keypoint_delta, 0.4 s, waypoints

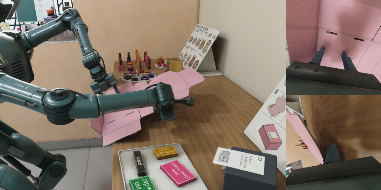R 81 416 886, 12 62 77, 18 75 -63, 0. L -143 441 1062, 39 92 5, 91 -39 10, 55. Base. Camera 1259, -1 36 93, 100 3 0

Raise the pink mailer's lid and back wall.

R503511512500500500500500499 L526502503456528498457499497
